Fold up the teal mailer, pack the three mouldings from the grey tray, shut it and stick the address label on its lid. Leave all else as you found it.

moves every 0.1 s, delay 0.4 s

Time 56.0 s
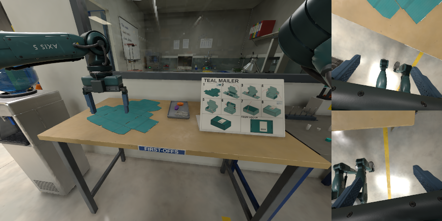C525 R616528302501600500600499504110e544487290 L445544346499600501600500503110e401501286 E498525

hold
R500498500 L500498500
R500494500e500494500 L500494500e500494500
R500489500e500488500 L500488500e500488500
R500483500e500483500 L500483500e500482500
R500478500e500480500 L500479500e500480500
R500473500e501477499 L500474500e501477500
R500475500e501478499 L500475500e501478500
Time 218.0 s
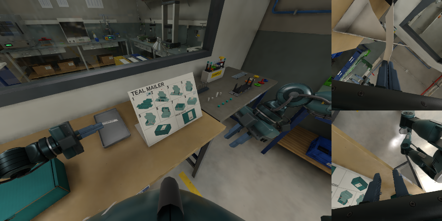C540 R553587314453588494513500401026e628530259 L436577326573507568472413539000e363541231 E502540

B469533543
B471531541
B473529538
B476526534
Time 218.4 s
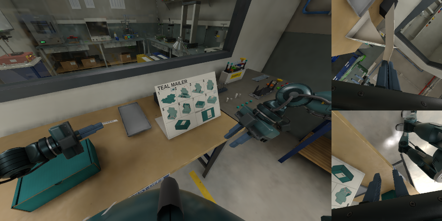C540 R553587314453588494513500401026e630530259 L436577326573507568471413539000e364541233 E502540

B481521527
B487515520
B492509512
B497504505
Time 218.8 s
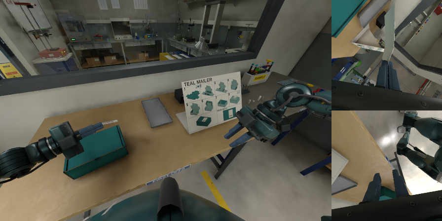C540 R553587314453588494513500401026e629530259 L436577326573507568471413539000e364541232 E502540

B500504503
B500508507
B499514513
B499520519
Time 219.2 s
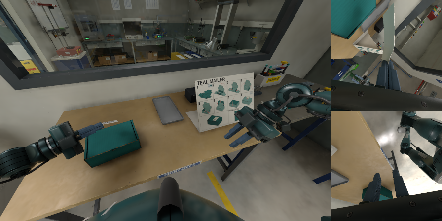C540 R554587314453588494513500401026e627530260 L437577326573507568471413539000e362541229 E502540

B499525523
B498529526
B498532529
B497534532
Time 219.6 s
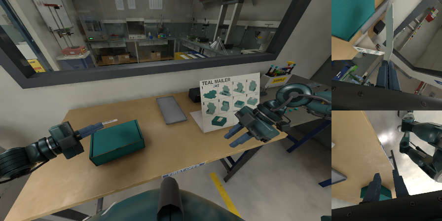C540 R553587314453588494513500401026e628530259 L436577326573507568472413539000e363541230 E502540

B497535533
B497536534
B498536534
B498535533
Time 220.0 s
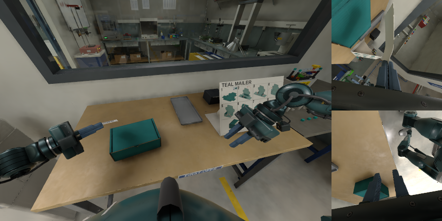C540 R553587314453588494513500401026e629530258 L436577326573507568471413539000e364541231 E502540

B498533531
B498530528
B498527525
B499523522
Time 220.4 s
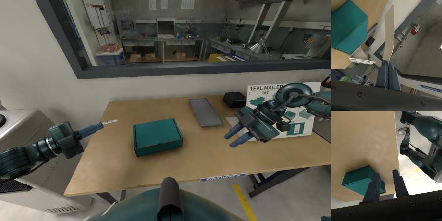C540 R553587314453588494513500401026e629530258 L436577326573507568471413539000e364541231 E502540

B499518517
B499513512
B500508507
hold
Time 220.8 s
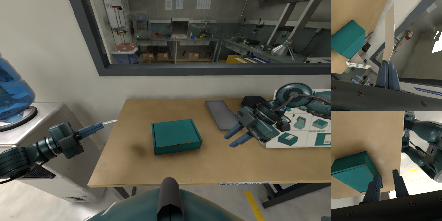C540 R553587314453588494513500401026e629530258 L436577326573507568471413539000e363541230 E502540

hold
hold
hold
hold
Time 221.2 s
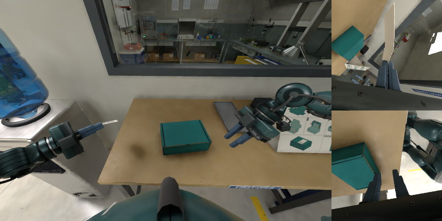C540 R554587314453588494513500401026e627530260 L437577326573507568471413539000e362541229 E502540

hold
hold
R495502517 L521502503500504500500
R490503534 L542504505500508499500
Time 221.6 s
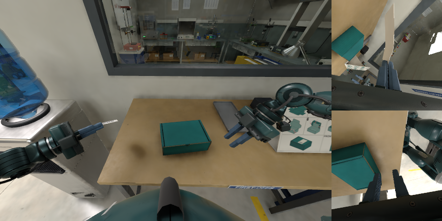C540 R553587314453588494513500401026e627530259 L437577326573507568471413539000e362541229 E502540

R487504542 L550506507500509499500
R487504542 L550505507501509499500
R488504540e478494536 L550504505501509499500
R488504540e476496535 L550505505501509499500
R488504541501499500500e475499533 L549504506501509499500
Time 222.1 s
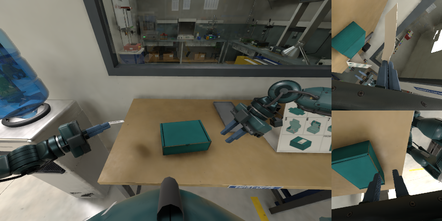C540 R551587321453588494513500401026e624528267 L445577327576506564473413541000e361542238 E502540

R489503538 L549504506501509499500e520514547
R493502522 L548504505501508499500e522514543
R497500508 L548504505500508499500
L548503506500509499500
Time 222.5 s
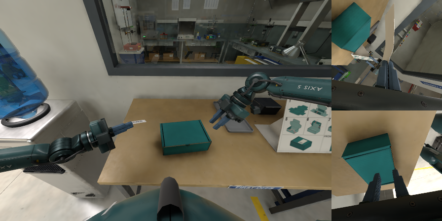C540 R545589341453588493513500401026e612526286 L469580330585504552478413543000e367544268 E502540

R501500500 L548504506501509499500
L547504506501508499500
L544504505500507499500e534504532
L528502503500505500500e523501520
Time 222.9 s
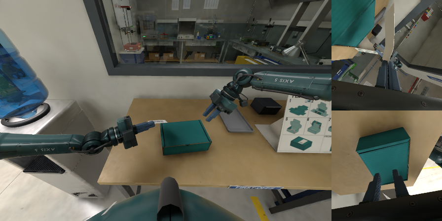C540 R542590349453588493514500401026e608526290 L487581332590502542481413545000e375548282 E502540

Le508500506
hold
hold
hold
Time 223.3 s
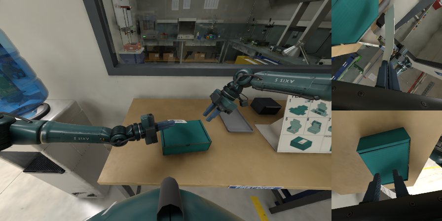C540 R542590349453588494514500401026e608526290 L508583334595501530486412546000e390552298 E502540

hold
hold
R501500500
hold
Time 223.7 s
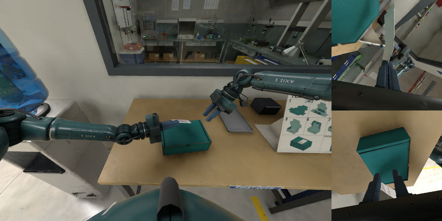C540 R542590349453588494514500401026e608526290 L510583334596501529487412546000e391552300 E502540

hold
hold
L500513500
L500526500
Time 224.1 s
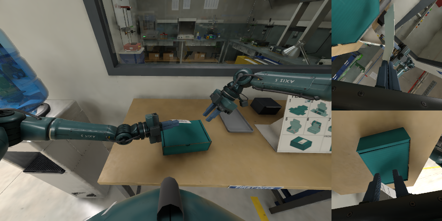C540 R542590349453588494514500401026e608526290 L510583334596501529487412546000e391552299 E502540

L500529499
R498501501500500499500 L500526498
R487505501500500494500 L501525496497500500500
R474510501501500489500 L501524494494500499500
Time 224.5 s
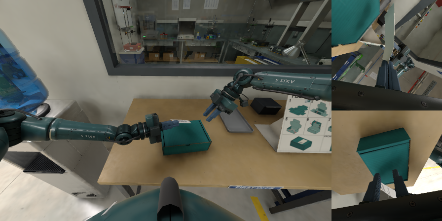C540 R543590349453588494514500401026e608526290 L510585335596501529487412546000e392553300 E502540

R464513500502500486500 L500521494490500498500
R461515500502500485500 L500519496489500499500
R461517501502500485500 L500511497492500499500
R465517501502500488500 L500504499
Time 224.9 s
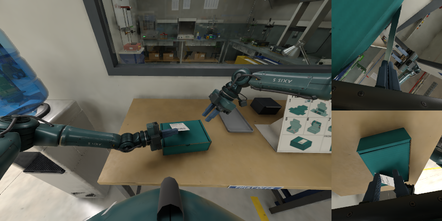C540 R540591350456590494514500401026e606525292 L510597334596501529487413548000e394559300 E502540

R471520499501500493500e466499516
R479522498
R485521498
R489519498
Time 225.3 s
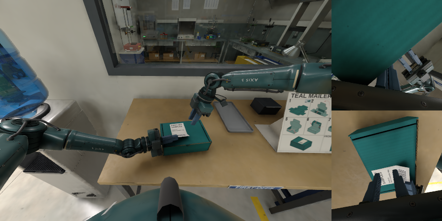C540 R524598350477597496514500401026e590521303 L510604332596503528485421559000e397562300 E502540

R494516499
R499513500
R500507500
hold
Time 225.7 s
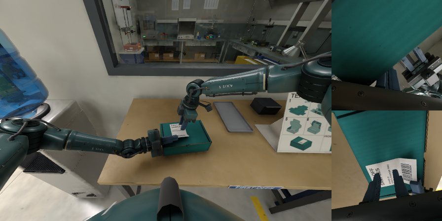C540 R514607349483598497514499401026e579522308 L510605332596503528485421559000e397562300 E502540

hold
L500498500500500500513
L500497500
L500497500
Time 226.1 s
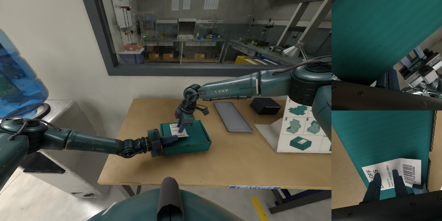C540 R512610349482598498514500401025e577525309 L510605332596503528485421559000e397562301 E502540

L499497498
L492497496
L482499496e489491495
L478500494
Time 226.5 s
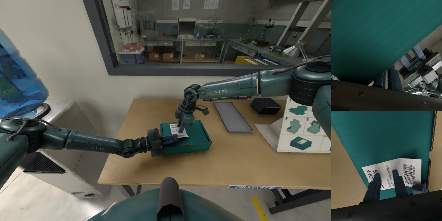C540 R512610349483598498514501401025e577525309 L510604332596503529485421559010e396561301 E502540

L477498494501500500509
L474491491503500500500
L470485489505500501515
L469482487506500501500
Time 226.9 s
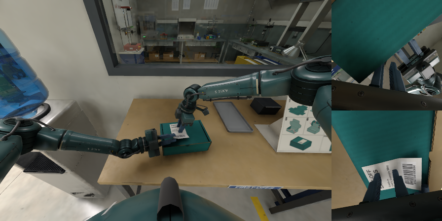C540 R512610349482598498514501401026e577525309 L506603331596503529485421559013e393559299 E502540

L468481486507500501510
L467480486507501501500
L469481488506501501500e475487465
L482488493e484496475
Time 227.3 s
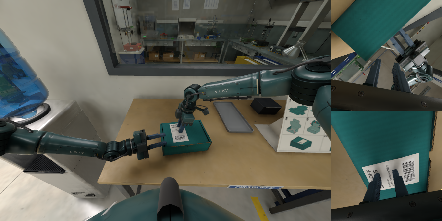C540 R512610349482598498514501401026e577525309 L495599326596502529485418556030e384554293 E502540

L494497498501500500500e495500491
R500506500499500500500
hold
hold
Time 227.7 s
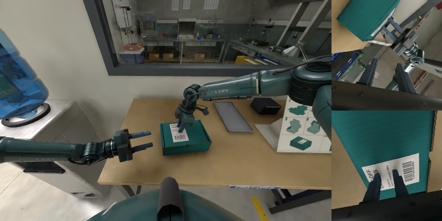C540 R512611349482598498514501401026e577525309 L481591320596501529487413547040e372547279 E502540

hold
L500501502
hold
L500501502
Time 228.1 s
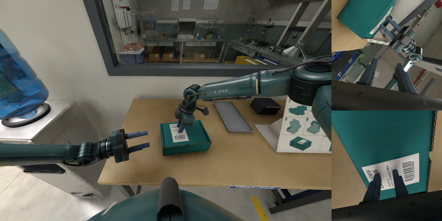C540 R512611349483598499513501401026e577525310 L480590319596501529487412546040e371547277 E502540

hold
hold
hold
R500498497
R500490493
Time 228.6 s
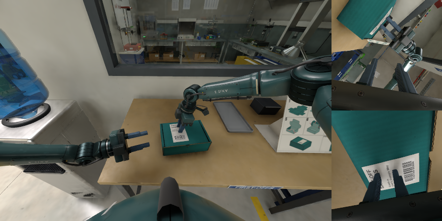C540 R512611349483598499513501401026e577525309 L479590320596501529487412546040e371547277 E502540

R499487483
R498492473
R499502479
R500509490
R500512497
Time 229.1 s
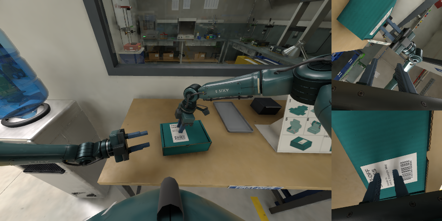C540 R512609347483598498514500401026e578523308 L480590320596501529487412546040e371547276 E502540

R500512499
R500508499
R500504500
hold
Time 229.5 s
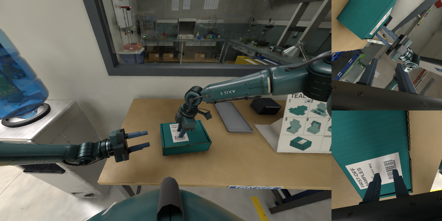C540 R512609340483598498514500401026e580521307 L480590320596501529487412546040e371547277 E502540

hold
R500491500e499492498
R502478500499500500506
R511472499500500502500
R523476498499500504514
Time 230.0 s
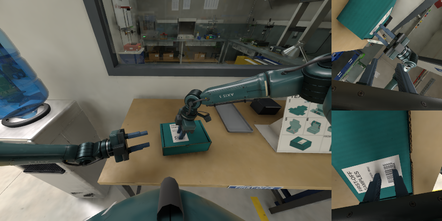C540 R512611339483598498514501401026e580522308 L479590320596501529487412546040e371547277 E502540

R535479499499500506500
R542482499499500507510
R544483497499500507500
R545483497499500507510
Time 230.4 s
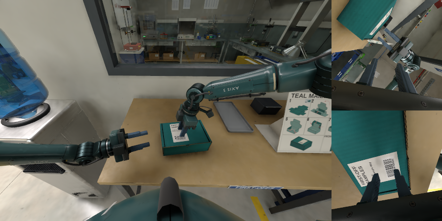C540 R514604339482598498514500401032e583517305 L480590320596501529487412546040e371547276 E502540

R545483498499500508500e535506468
R545483498499500508511
R545483498498499507500
R542484498498499506500
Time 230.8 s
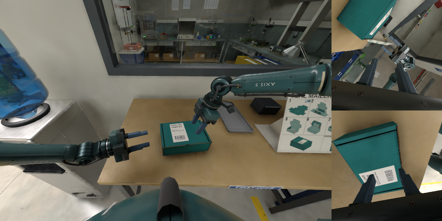C540 R531595339472596497513500401050e601518294 L479590320596501529487412546040e371547276 E502540

R525491499499500504500
R508497499
R500500500
hold
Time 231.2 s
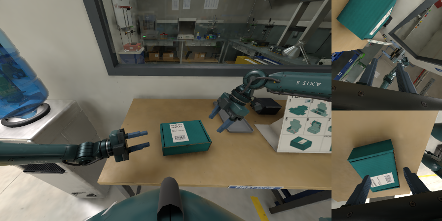C540 R551587338461592495514500401070e615522280 L479590320596501529487412546040e371547277 E502540

hold
hold
hold
hold
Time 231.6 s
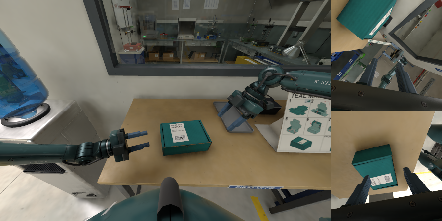C540 R557585337458590494514500401070e618524276 L480590320596501529487412546040e371547276 E502540

hold
hold
hold
hold
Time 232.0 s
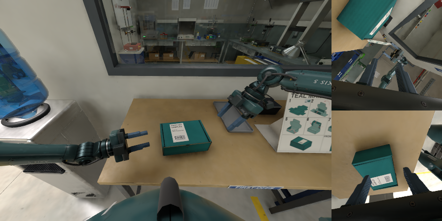C540 R557585338458591494514500401070e618524276 L480590320596501529487412546040e371547276 E502540

hold
hold
hold
hold
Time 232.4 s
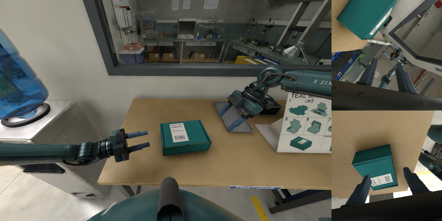C540 R557585338458591494514500401070e618524276 L479590320596501529487412546040e371547276 E502540

done
